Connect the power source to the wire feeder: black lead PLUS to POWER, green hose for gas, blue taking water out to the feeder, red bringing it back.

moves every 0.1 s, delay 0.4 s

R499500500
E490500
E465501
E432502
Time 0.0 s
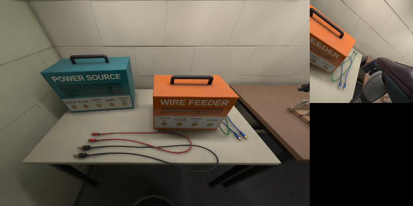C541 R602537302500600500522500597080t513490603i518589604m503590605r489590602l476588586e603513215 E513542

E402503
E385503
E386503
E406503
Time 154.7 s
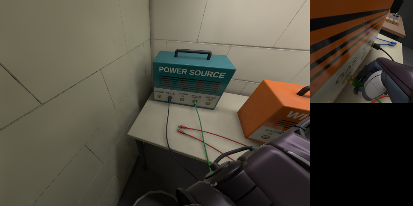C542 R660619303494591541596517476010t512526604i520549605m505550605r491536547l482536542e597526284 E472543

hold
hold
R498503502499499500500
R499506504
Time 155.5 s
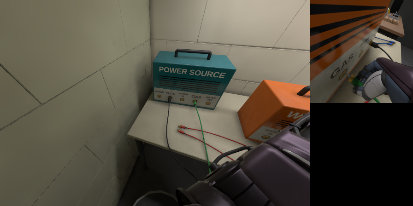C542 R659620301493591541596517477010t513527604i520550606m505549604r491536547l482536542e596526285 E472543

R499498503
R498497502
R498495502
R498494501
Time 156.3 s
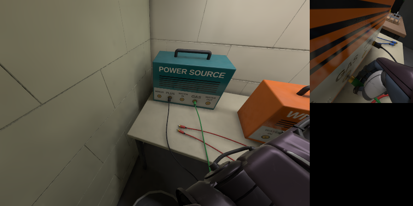C542 R660621304493592540596517477010t512527605i519550606m505550605r491536547l482536542e597527285 E472543

R497499502
hold
Rt505521492
hold
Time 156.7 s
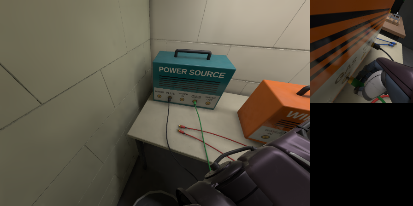C542 R660620303493592540596517477010t510527604i519550606m505550605r491536547l482536542e597526283 E472543

hold
R498500502
R498500501
R498501501
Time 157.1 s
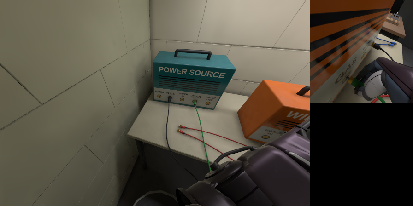C542 R660620303493592540596517477010t511527604i519550606m505550605r491536547l482536542e597526284 E472543

hold
R498500502
R498499503
hold
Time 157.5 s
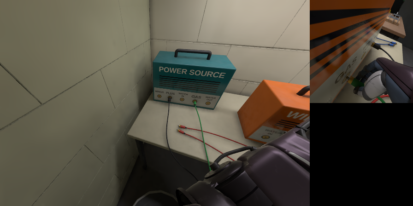C542 R661620303493591540596517477010t511527604i519550606m505550605r491536547l482536542e597526284 E472543

hold
R498500502t506521492m499491495
R498501501
R498502501
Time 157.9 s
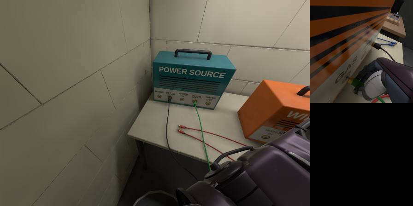C542 R661620303493592540596517477010t511527604i519550606m505550605r491536547l482536542e597527284 E472543

R499502501
R499501502
R499500503
hold
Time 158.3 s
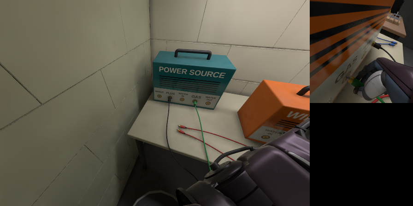C542 R661621303493591540596517477010t511527604i519549606m505550605r491536547l482536542e597527284 E472543

hold
hold
Rt509535481i497482491m500484491r500500501l500499501
R497499502t512548464i495473484m499476484
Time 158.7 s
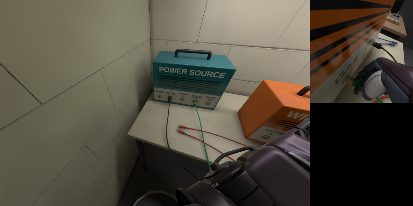C542 R661621304493591540596517477010t510526604i519549605m505550605r491536547l482536542e597528284 E472543

R496496504t513550458i495471482m500474482
R494494507
R495495510r500500499
R496497511i495470481
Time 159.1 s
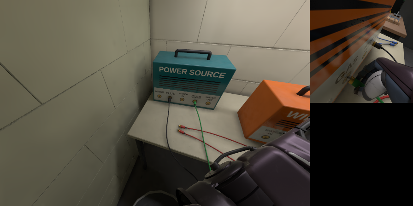C542 R661621304493591540596517477009t510527604i519548605m501549605r491536547l481535543e598528284 E472543

R496498513
R496498515t512548459i495470482l501501499e503501494
R496498516e504501490
R497497517502499499500e505501488
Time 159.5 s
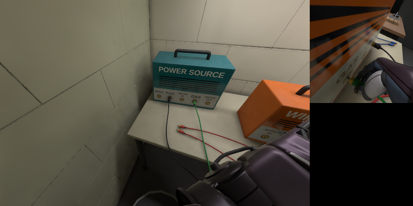C542 R660621305493592539596517476008t510528604i519549605m505549605r491536547l481535543e597526284 E472543

R496498516e505502488
R495498516e505502488
hold
R495499515t516546461
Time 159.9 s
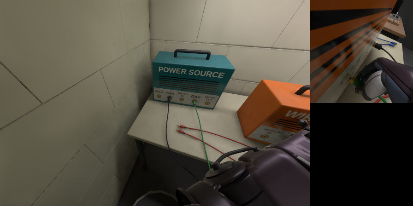C542 R660621307494592539596517476008t509529603i519550606m505550605r491536547l482535543e597526283 E472543

hold
hold
Rt515542464
Rt514539466i494466480m499478484
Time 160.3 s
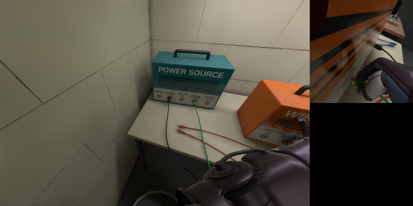C542 R660621308495592538595516475008t505531602i519551606m505551606r491536547l482535542e599527279 E472543

R497493506t513537470i495469483m499480486
R497496505t512533477i496472486m499483489
R497500503500499500500t510528483i496476489m499487491
R497502502t509524487i497480491m500490493
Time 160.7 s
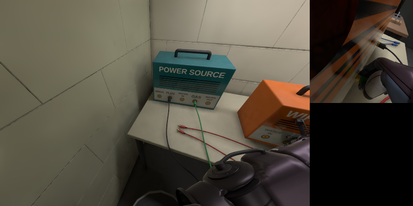C542 R660622309493592540596517476000t507538600i519550606m505544603r491536547l482535542e600528278 E472543

R497503502t508522489i497482492m499492495
R496503503t506521491i497484494m500493496
Rt505520492i496486495
Rt503519492i494488495m502498499
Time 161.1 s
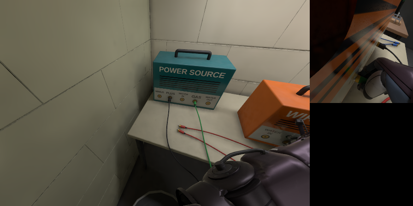C542 R661622309494592540596517476000t508537601i519548606m505542603r491536547l482535542e600529278 E472543

Rt503519492
hold
Rt502516493i498488496
R495498497i498489496e503498489
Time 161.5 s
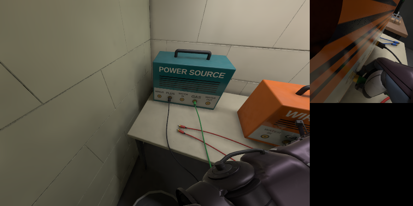C542 R661623309494592539596517476000t513535603i523546605m505539601r491536547l482535542e600530279 E472543

R493496491i498489496
R488491484
R483484474499499500500
R475474467498497500500
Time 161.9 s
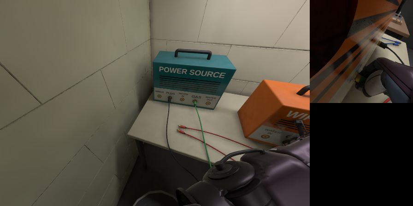C542 R661624309493592539596517477000t513537603i520545605m505540602r491536547l482536542e600530278 E472543

R468464463497496500500
R459456466496494500500t500510495i496482494m499498500
R454452468494493500500m499495498
R451458481493489501500
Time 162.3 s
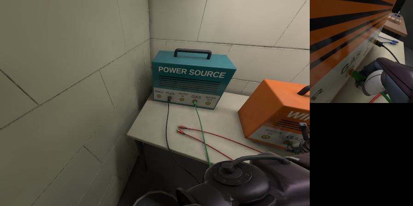C542 R655621302492592538596518478000t515540602i521551607m505539601r491536547l482536542e601526265 E472543

R452469498491486501500e468458509
R452479516490483499500e472468520
R450487532490480498500e479478527
R452496544491479496500e490491531
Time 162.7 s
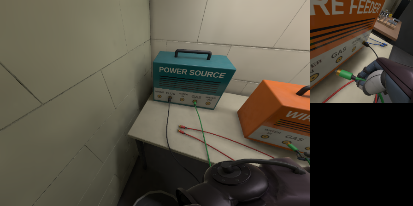C542 R641605290489594532597516485000t514542601i519547606m505538602r491536547l482536542e596509251 E472543

R458506552493480495500
R467515555496482495500
R477521554498485495500
R484525551499489495500
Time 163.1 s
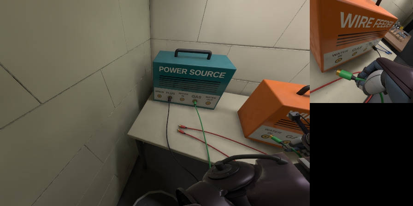C542 R624597295486597518599514504000t514541601i519546606m505538601r491536547l482536542e584495255 E472543

R490527546500492496500
R494528543501494497500
R497528539501495497500e510536529
R498528536501496497500
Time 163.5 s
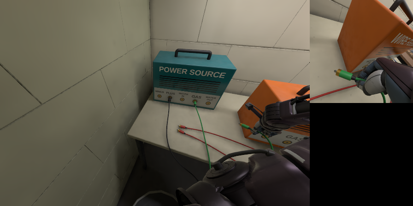C542 R610603318490599507595507529000t514541601i519546606m505538601r491536547l482536542e587501269 E472543

R499527533501496497500
R499526527501497498500
R499525519501498498500
R500522511
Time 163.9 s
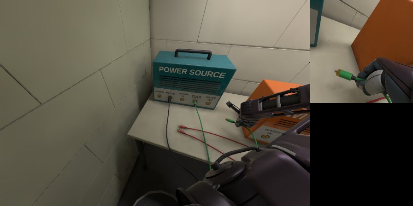C542 R608615336494600506593503537000t514541601i519546606m505538601r491536547l482536542e592515282 E472543

R500519506
R499514502
R499509500
R499505499
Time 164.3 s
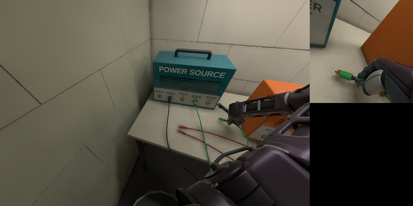C542 R608626346497600506591500541000t514541601i519546606m505538601r491536547l482536542e595529289 E472543

hold
hold
hold
hold
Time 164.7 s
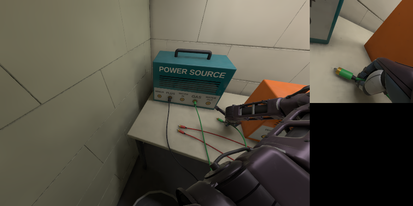C542 R608631347497600507591500541000t514541601i519546606m505538601r491536547l482536542e596536291 E472543

hold
R500500499
hold
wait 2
Rt500508496i499489495m500500499r500500501l500500501
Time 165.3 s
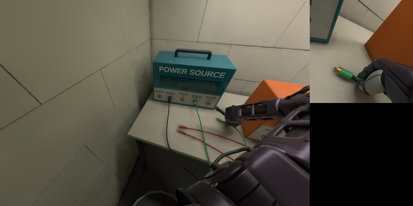C542 R608632347497600507591500541000t514541601i519546606m505538602r491536547l482536542e596536291 E472543

Rt499497500i500498498m500507502l501498502
Rt498484503i501509499m501516503r500498504l501497504
Rt498480504i501513500m501518504r500498507l501498506
Rt498481503i501513500m500515503
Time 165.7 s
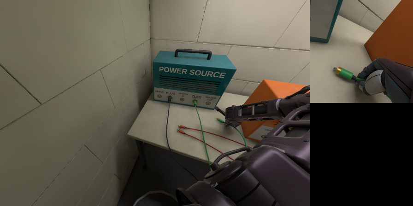C542 R609632347497600507591500541000t514541601i519546606m505538602r491536547l482536542e596536291 E472543

Rt499490501i500506500
Rr500500502
Rt500499500l500500501
hold
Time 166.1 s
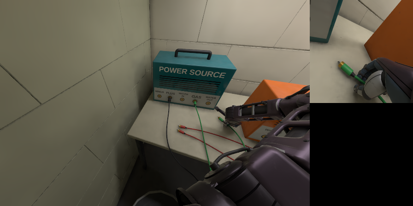C542 R609632347497600507591500541015t513527604i521554605m506554605r491534552l482533547e596536291 E472543

hold
hold
hold
hold
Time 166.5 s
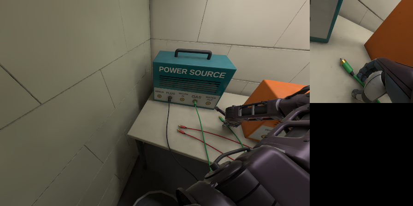C542 R609632347497600507591500541025t512520604i520558605m505558605r491534555l482533550e596537291 E472543

hold
R500492500t501503499m500498499
R500485501t501510498i499496499m500495498r500500499l500500499
R499480506500504500500t500504499i499499500m500498499r500499500l501500500
R497482512500508500500t501510498i499496499m500496499r500500498l500500499
R497489520500512500500t500495501i500501501m500502501r500500501l500500501
R497499523500513500500
R498509518500511500500t499493502
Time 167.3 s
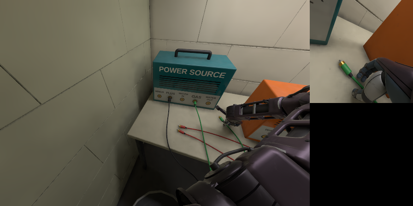C542 R609629347497600507591500541021t513523604i520557605m505556605r491534555l482533550e596534290 E472543

R498515512500508500500
R498514506
R498510502
R496505499
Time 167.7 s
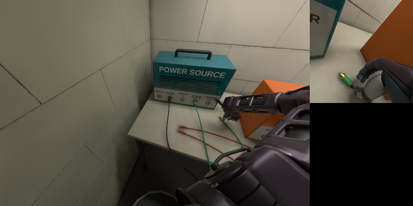C542 R609624353498600507596500529016t513527603i519556605m505555604r492534555l482533550e596538292 E472543

R492502497
R490500497
R490500498
R493503499
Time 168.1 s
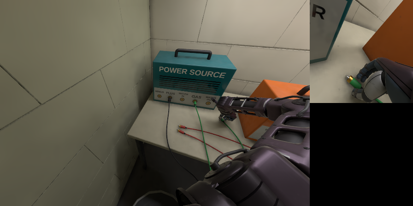C542 R608630357498600507598500520023t513522605i520557605m505557605r491534556l482533550e596548294 E472543

R497506499
R499506499
hold
hold
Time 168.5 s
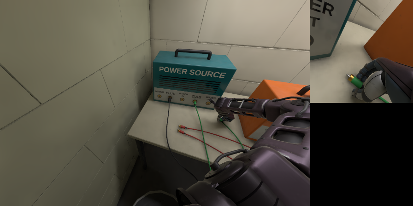C542 R605631357498600507598500520023t512522605i520557605m505557605r491534556l482533550e596549294 E472543

Rt500506500i500495500m500496501
hold
Rt500506500i500494500
Rt500506500i500494500m500495500
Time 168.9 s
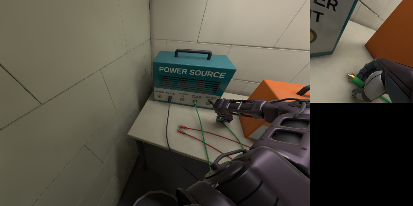C542 R604632357498600507598500520023t513522605i520557605m505557605r491534556l482533550e596550294 E472543

Rt500501500i500499500m500495500
Rt500502499i500498499m500499500
Rt501510497i499494498m500497499r500500499l500500499
Rt502519493i499491497m500494497r500500497l501500498
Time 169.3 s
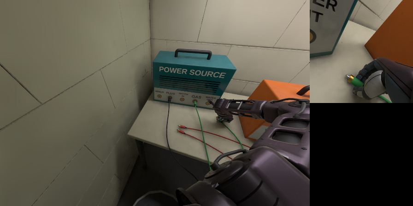C542 R604632357499600507598500520014t513526605i520553606m505554605r491534556l482533550e596550294 E472543

Rt502524491i498488496m500491496
R498501500t502522491l501500498
R498496499m499491496r500500498l501500498
R499489497r500500498
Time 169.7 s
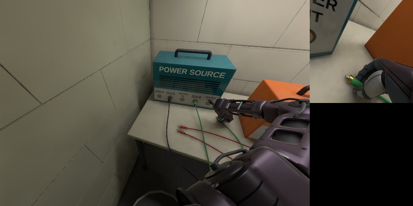C542 R604632357499600507598500520013t513526605i520551606m505552605r491534556l482533550e596550294 E472543

R500479491500501500500t503521492r500500498l500500498
R501470482501502500500
R503464471502503501500r500500498l500500498
R504461459502503502500
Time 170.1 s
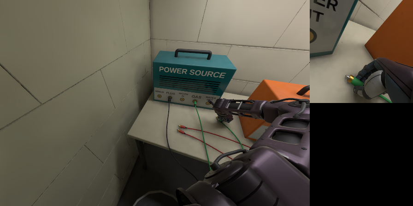C542 R604632356498600507598500520010t512528604i520551606m506552605r492534553l483533548e596550294 E472543

R505459450502504502500
R506459445502505502500r500501498l500501498
R509462444503506503500
R512466443503507503500
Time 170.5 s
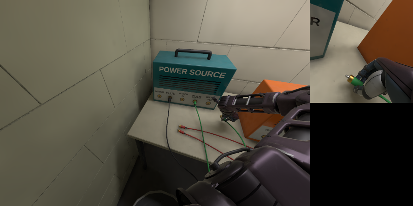C542 R605623351499600508598500519010t512528604i520551606m505552605r492534551l482533546e596534291 E472543

R518473443504508503500
R525480442505509504500r500501499l500501500
R532488443506510504500
R537495442507512504500
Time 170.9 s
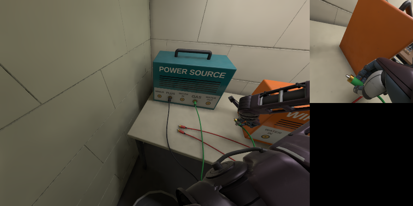C542 R608605329496599513599502512010t512528604i520551606m505552605r492534548l482534544e592510277 E472543

R539500446507512503500e497497470
R538504452506512503500e497498489
R536508465505511502500e504505497
R533514480505509502500e513516498
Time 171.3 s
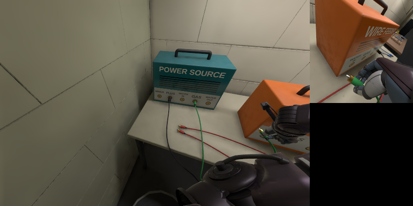C542 R617597306493597522600507500010t512528604i520551606m505552605r492535547l482535543e588499256 E472543

R531521495504507501500
R529526510503506500500e524533507
R526529520503505500500
R525531524503505500500e523539517
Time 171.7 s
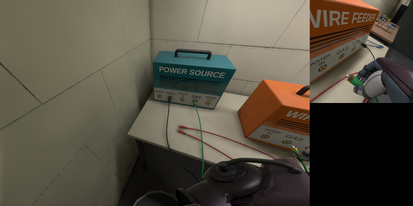C542 R631598288493595532598512486010t512528604i520551606m505552605r492535547l482535543e588499247 E472543

R523530523502504500500e519537518
R520526521502503500500
R515519516501503500500
R510513511501502499500
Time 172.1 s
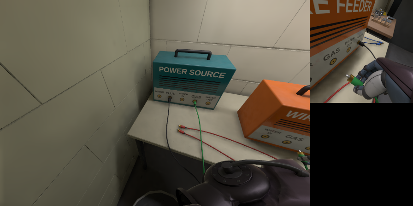C542 R646609288494592539596516476010t512528604i520551606m505552605r492535547l482535543e596511249 E472543

R505507507
R501503503
hold
hold
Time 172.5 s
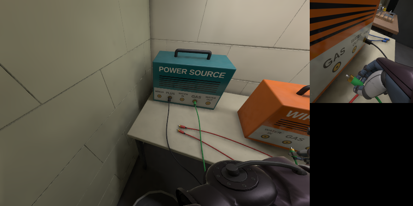C542 R655620296495591541594518472010t513529604i520551606m505552605r492535547l482535543e602524257 E472543

hold
hold
hold
R501499505501503500500
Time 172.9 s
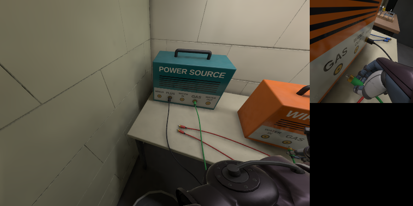C542 R657622298496591542594517472010t513528604i520551606m505552605r492535547l482535543e603526258 E472543

R503499511502505500500
R504500515501504500500
R504499514501503499500
R503499511
R501499506
R500498504
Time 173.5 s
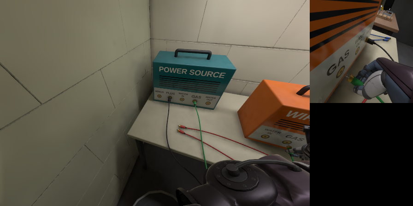C542 R658622301498590544593518468010t513528604i520551606m505552605r492535547l482535543e603527260 E472543

hold
R499496503
R499494502
R499493501
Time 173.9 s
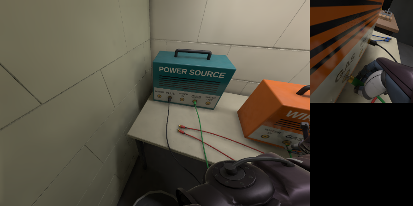C542 R659622304499590544592517466010t511528604i520551606m505552605r492535547l482535543e603528265 E472543

R499493501t507521492i498488495r499501499
hold
R499498502
hold
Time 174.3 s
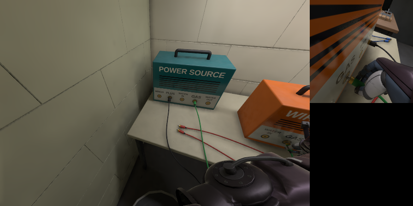C542 R660620304499590544592517466010t509529604i520551606m505552605r492535547l482535543e602527265 E472543

Rt509521492
hold
R498499502
hold
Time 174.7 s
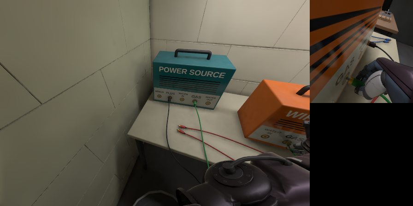C542 R660620304499590544592517466010t509529604i519551605m505552604r491536547l482535543e602526265 E472543

hold
R499499501
hold
R499500501
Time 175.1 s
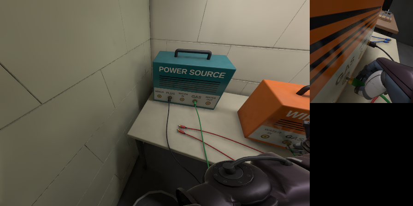C542 R660620304499590544593517466010t510529604i519551605m505552604r491536547l482535543e602526265 E472543

hold
R499500502
R499499503t509521492
hold
hold
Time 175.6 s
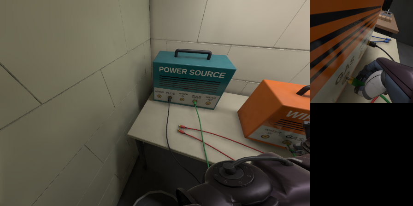C542 R660620304499590544593517466010t510528604i519551605m505552604r491536547l482535543e602527265 E472543

R499499503
Rt510521491i499487495
hold
R499499502
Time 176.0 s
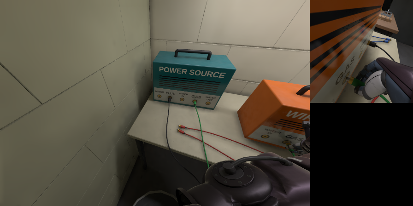C542 R660620304499590544593517466010t510528604i519551605m505552604r491536547l482535543e602527265 E472543

R499499501
R498500501
hold
R499500502
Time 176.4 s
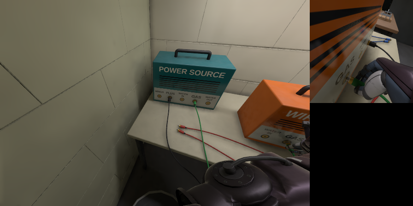C542 R660620304499590544593517466010t511528604i520550605m505552604r491536547l482535543e602527266 E472543

R500500504
hold
R500499504
Rt510522491m500492497
